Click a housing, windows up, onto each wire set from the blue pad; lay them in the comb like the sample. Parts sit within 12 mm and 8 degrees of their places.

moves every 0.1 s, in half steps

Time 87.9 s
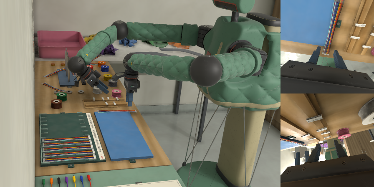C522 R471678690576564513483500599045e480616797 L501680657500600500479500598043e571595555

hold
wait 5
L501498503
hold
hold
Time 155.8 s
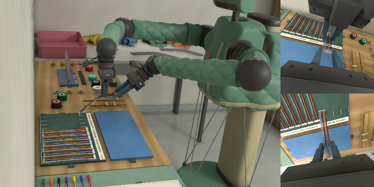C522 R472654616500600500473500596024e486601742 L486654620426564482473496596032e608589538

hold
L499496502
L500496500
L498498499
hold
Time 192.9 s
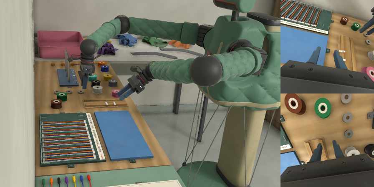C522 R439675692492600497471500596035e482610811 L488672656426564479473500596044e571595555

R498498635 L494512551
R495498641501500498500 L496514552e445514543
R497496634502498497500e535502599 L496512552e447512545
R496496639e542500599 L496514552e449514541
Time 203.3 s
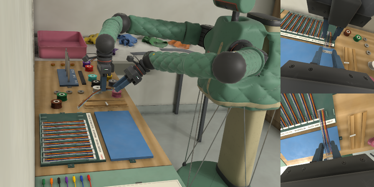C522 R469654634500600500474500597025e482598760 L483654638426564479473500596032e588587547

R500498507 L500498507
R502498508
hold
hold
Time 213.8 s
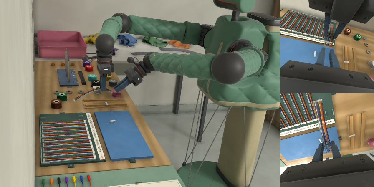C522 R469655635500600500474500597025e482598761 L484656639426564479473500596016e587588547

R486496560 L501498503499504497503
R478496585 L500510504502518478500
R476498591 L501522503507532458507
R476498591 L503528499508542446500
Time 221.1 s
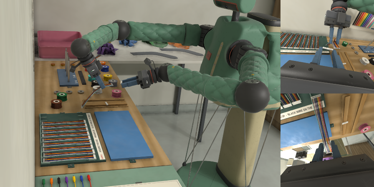C522 R469655642550586514474499597025e481608757 L490646637404528491491501600032e609608536

R519498443502500489500e520498414 L500474512490462569500e406576534
R516498456503500492500e520482426 L497482512488466561500e407570536
R510496476e514486450 L484500511492480535500e433548529
Re508502472 L471516505496492514500e460528520
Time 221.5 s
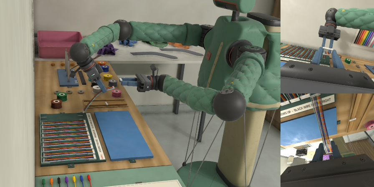C522 R471655634553583515474499596025e484605746 L489644638404495473473500596032e593620542

L463524498e477512511
L469520497
L482512498
hold
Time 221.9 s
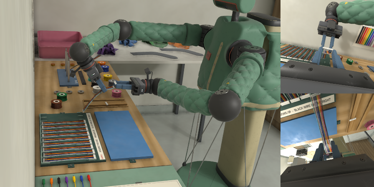C522 R471655634553583515474499597025e484605746 L483648637404493473473500596032e590622544

L502498501
hold
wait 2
R501496506 L501496506
L500496507
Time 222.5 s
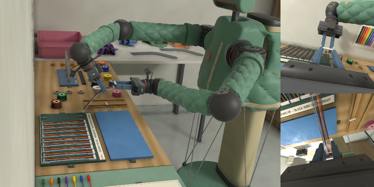C522 R471655635553583515474499597025e484605747 L483648637404493473473501596032e589622544

hold
hold
hold
L529498487
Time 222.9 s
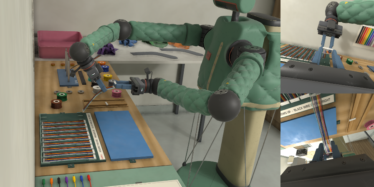C522 R471655635553583515474499597025e484605747 L483648638404493473473501596032e589622544

R504498505499500502500 L556498466
R522504514495500516500 L561496432e602492460
R540508527492500532500 L548496403e626482456
R548510537487500544500 L535494390e638484459
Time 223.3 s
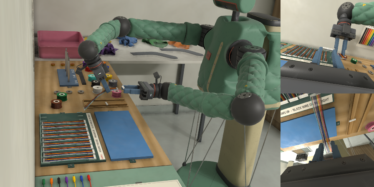C522 R477657638540591512474499597025e483601754 L494648622404493473473500596032e608620536

R550514538486500545500 L533498389e638488468
R549514535486500545500 L526496408e612490478
R547516534487500544500 L520498430e580492488
R543526529490500536500 L511498460
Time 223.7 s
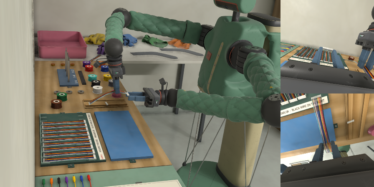C522 R486661645509600502474500597025e481593769 L499648604404493473473501596032e633618531

R537534523493500526500
R530548516496500514500
R528556512
R527558510e497532486
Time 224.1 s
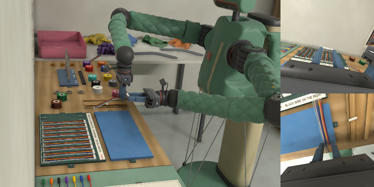C522 R492671648500600500474500597025e481593772 L499648603404493473473501596032e635618531

R528558508
R522556506
R513554506
R507548504
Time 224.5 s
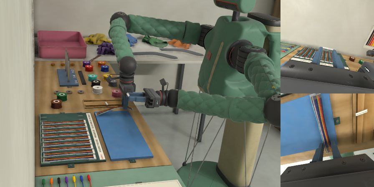C522 R496683648500600500474500597025e480599771 L499648603404493473473501596032e635618531

R504538505
R501530503
R502524501
R502514501
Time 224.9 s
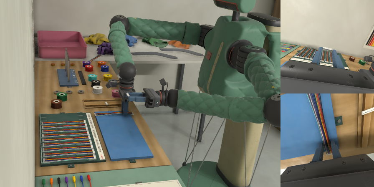C522 R496689649500600500474500597025e480603770 L499648604404493473473501596032e635618531

R502504501500500500517
R501498503
hold
hold
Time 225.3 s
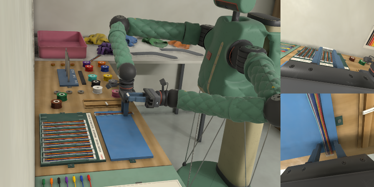C522 R496690649500600500474500597042e480604770 L499648603404493473473501596032e635618531

R501496503
R501484503
R502472501
R502474501
hold
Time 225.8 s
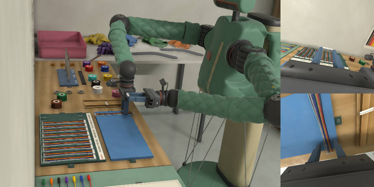C522 R496687648500600500474500597042e480602771 L499648603404493473473501596032e635618531

hold
hold
hold
R508504503
R512510503
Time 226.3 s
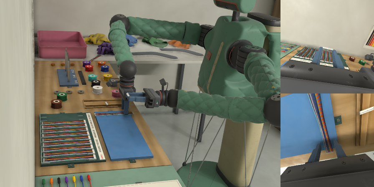C522 R497687649500600500474500597042e480602771 L499648603404493473473501596032e635618531

R511516505
R505514503
R503508502
hold
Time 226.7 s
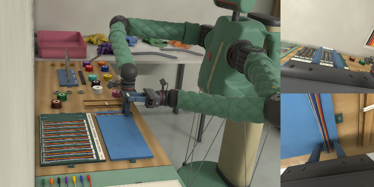C522 R498690649500600500474500597042e480604770 L499648603404493473473501596032e635618531

R502498501499498502460
R501498503500498500460
R501498503500500500466
hold
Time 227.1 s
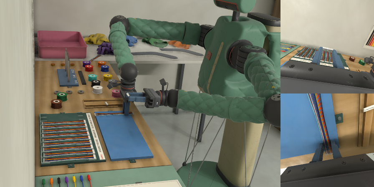C522 R498690649500600500474500596026e480604770 L499648603404493473473501596032e635618531

hold
hold
R493466500e501486494
R485432498e503468495
R478402494e505454496
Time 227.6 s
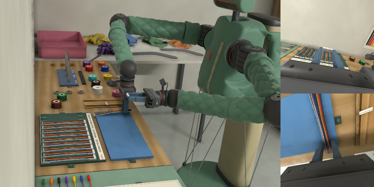C522 R496684648500600500474500596026e480600771 L499648603404493473473501596032e635618531

R475396494
R469404490500500496500
R466422486504500490500 L500498507
R466446483505500480500 L494494529
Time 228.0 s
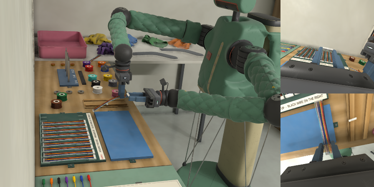C522 R491667646502600500474500596026e481592771 L499648604404493473473501596032e635618531

R467460482507500469500 L490488557
R462472481510500461500 L486482588e401504516
R460474477511500460500 L482478604e383506522
R459476475510500461500 L482476613e370508532
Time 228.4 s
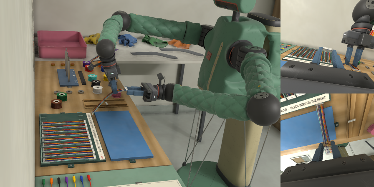C522 R482659641528596508473500596026e481597763 L496646619404493473473501596032e618619534

R459476475512500462500 L483478612e372510536
R461476476510500464500 L479486591e389510539
R467478477509500470500 L473496566e413508533
R480484487504500482500 L468508537e442510525
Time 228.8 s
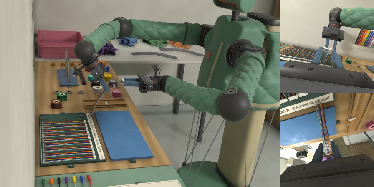C522 R474655636549586514474500596026e483602749 L492643636404493472472501596032e595620541

R495494497 L464516516e462512519
L466518502e483514508
L469518497e490512505
L482512496e495510504
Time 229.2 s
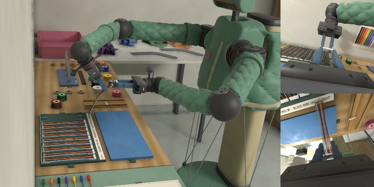C522 R472654635554583515474500596026e484603748 L483648638404493473472500596032e589622544

Le497500501
L501498503
hold
hold
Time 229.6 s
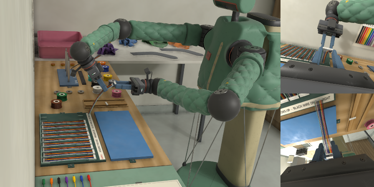C522 R472654635554583515474500596026e484604748 L482648638404493473473501596032e589622544

hold
L497500501502502501500
L493504500
L493504500
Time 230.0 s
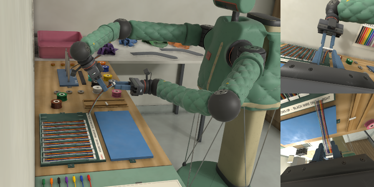C522 R472654635554583515474500596026e484604748 L481649638404493473473500596032e589622544

L494502501
hold
L499500502
hold
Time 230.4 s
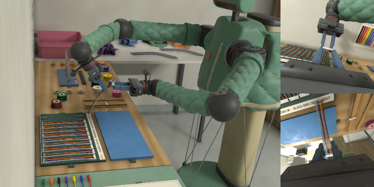C522 R472654635554583515474500596026e484604748 L481650637404493474473499596032e589623544

L500498500
hold
L501498498
L502500501500500500500
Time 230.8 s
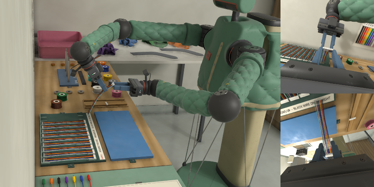C522 R472654635554583515474500596026e484604748 L481650637404493474474499596032e589623544

hold
hold
L500498504
hold
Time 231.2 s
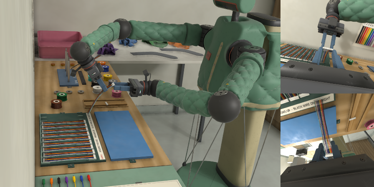C522 R472654635554583515474500596026e484604748 L481650637404493474474499596032e589623544

L499498506
L498498503
L497498501
hold
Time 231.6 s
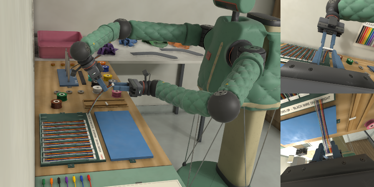C522 R472654635554583515474500596026e484604748 L480650637404493474474499596032e589623544

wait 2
L501498503
L499498502500500500510
L499498502500500500507
hold
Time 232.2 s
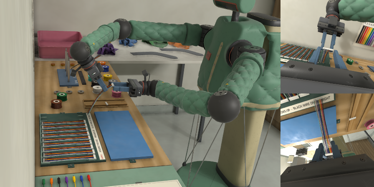C522 R472654635554583515474500596026e484604748 L480651637404493474474499596042e589623544

hold
L502496504
L507486504
L511474505
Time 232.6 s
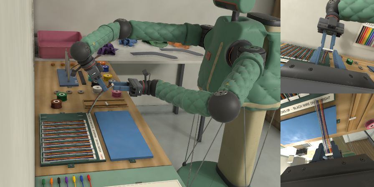C522 R472654635554583515474500596026e484604748 L480649637404493474474499596039e589623544

L511470505e505488496
L510472506e501488498
L507480504e501492498
L505488503e499498502
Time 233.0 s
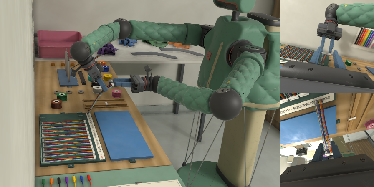C522 R472654635554583515474500596026e484604748 L482645638404493474474499596039e590620543

hold
hold
L501496503500500500477
hold
hold
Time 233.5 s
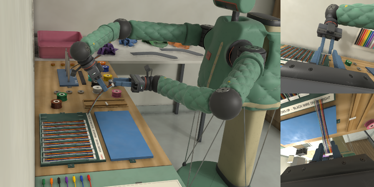C522 R472654635554583515474500596026e484604748 L482645638404493474474499596024e590620543

hold
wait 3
L499500502
L494502501
L490504501
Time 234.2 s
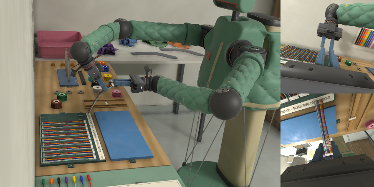C522 R472654635554583515474500596026e484604748 L481645637404493474474499596016e590620543

L488506500
L488506497
L488506497
L488504497
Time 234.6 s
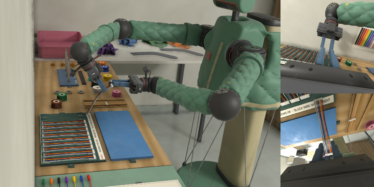C522 R471655635553584514474500597026e484604748 L480646637404493474474499597016e589621544

L489504498
hold
hold
L498500499
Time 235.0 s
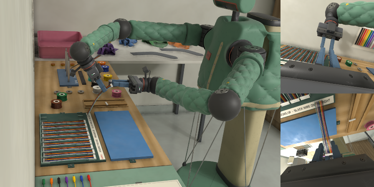C522 R471655635552584514474500597026e484604748 L480646637404492474474499597016e589621544

L506496501
L511490505
L513488506e501492498
L511490505
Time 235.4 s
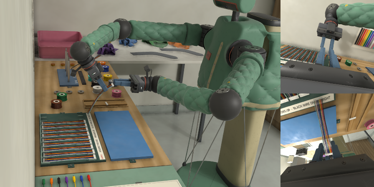C522 R472654635554583515474500596026e484604748 L482645638404493474474499596016e590621543

hold
hold
L501496503
R497498501499500502500 L502496504
R474502496497500512500 L511494505499500497500
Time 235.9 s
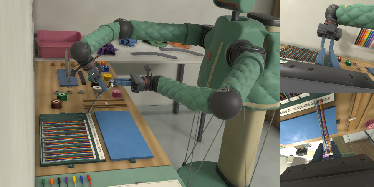C522 R471654635553584514474500596026e484604747 L482645638404493474474499596016e590620543

R446510488494500525500 L520494503501500494505
R427514481492500532500 L519498500503500488500
R418516477490500536500 L513506498505500480508
R415514478488500538500 L506512499506500475500e508482495
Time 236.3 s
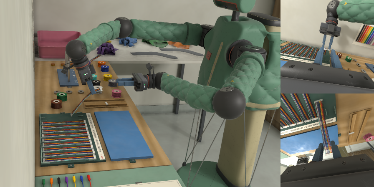C522 R456658630534594509474500596026e485601744 L485646637404504474474499596024e592619542

R414514480488498538500 L505516496507500474503
R414514480489498538500e512496465 L503516495506500475500
R417516479490500536500e513500463 L506516494506500475504
R431522483492500532500 L506516494506500475500
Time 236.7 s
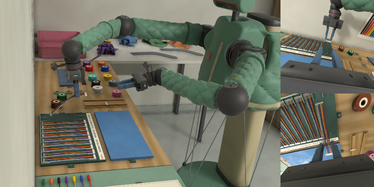C522 R439662626510599503473500596026e487598741 L486650636406522474473500596031e594615541

R449532487493500526500 L506516494507500474503
R479544496494500517500 L505518496507500474500
R507550504 L505518496507500474503e505484496
R521554511 L506518494507500474500
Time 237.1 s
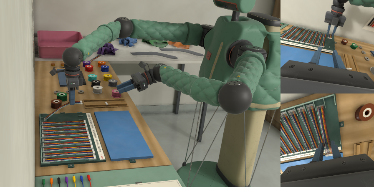C522 R436672625500600500473500596025e486600741 L487654634412540476473500596037e596612540

R527552510 L506514494507500474504
R522552506 L509518494507500474500
R514548504 L508516495506500475503
R509546505 L508516495506500475500e499484502
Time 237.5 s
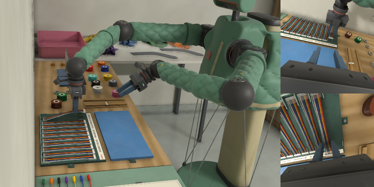C522 R439683626500600500473500596025e485605743 L488658632420556478474500596044e598609540

R505540503 L506514494506500475500
R502520504 L506508499
L503500502501500494500
hold
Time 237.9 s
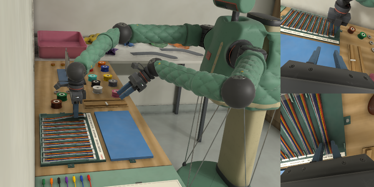C522 R439687626500600500473500596025e485609743 L489660632426564480474500596044e598606540

R502496501
R501498503501500503500
R497506501497500512500
R496512500492500524500
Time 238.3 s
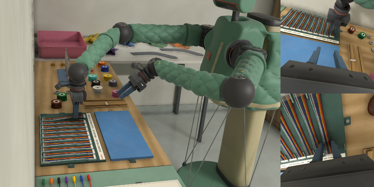C522 R439688626497600500473500596025e485608744 L489660632426564480474500596044e598606540

R497508501493500519500
R501500503497500508510
R502496501499500502507
hold
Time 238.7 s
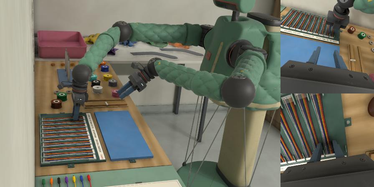C522 R439689625488599496473500596035e484607746 L489660632426564480474500596044e598606540

R502496501500500500500
hold
hold
hold
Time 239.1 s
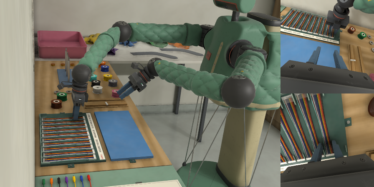C522 R439689625488599497473500596032e484607746 L489660632426564480473500596044e598606540

hold
R501466506 L495504520500498500500
R500438514500502500500 L488512538500496500500
R497434547500510500500 L486518550
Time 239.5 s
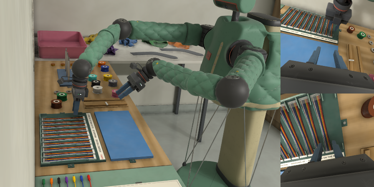C522 R438682627488599497474500597032e484604747 L487662636426564479472500596044e593607542

R500454584501520498503e488472561 L487518551499496502500e438514528
R496470608501526498500 L488518549e443510528
R498480614501528498500 L488516549500496500500
R498486617501530498500 L487518548
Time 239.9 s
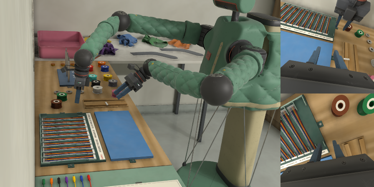C522 R438677648489599499492500600035e481596765 L484666646427564477469500595044e581609548

R500490613499530497504 L486518545500498500500
R498490621499530497500 L487518548500496500500
R498492626499530497500e501492597 L488516549e444514538
R497494634501534498500e505494602 L487516548500496500500e445512539
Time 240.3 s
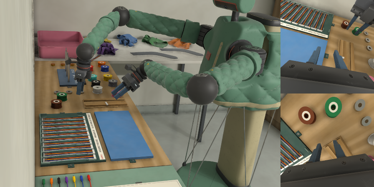C522 R437675673490599501514500599039e481593788 L481670655428564475468500595044e570612555

R498496635501534498504e510498602 L486516545e450516539
R499498638499534497500e513506604 L487518548500498500500e450522539
R498498635499534497500e518506603 L488518549500498500500e452522543
R497498637499534497500e521508603 L488518546500496500500e449522541
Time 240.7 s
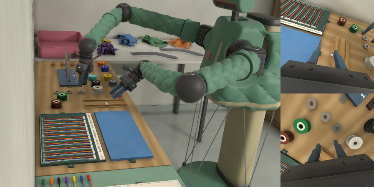C522 R436676701492600503537500593043e484591812 L478674665428564474465500594044e560615562

R496496639499534497504e527508604 L488518546e453524546
R496496639499534497500e531510599 L488516546499496502500e455522543
R498498635501534498500e535510595 L488516542e460520541
R500498637501534498500e540510595 L493510526500498500500
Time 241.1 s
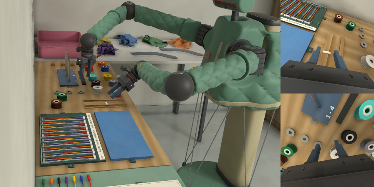C522 R435676729494600504559500581047e491591835 L475678674428564472463500593044e551618571

R498498635499534497504e542516592
R498494633499534497500e545512587
R499496631499534497500e547512581
R498496635500534500500
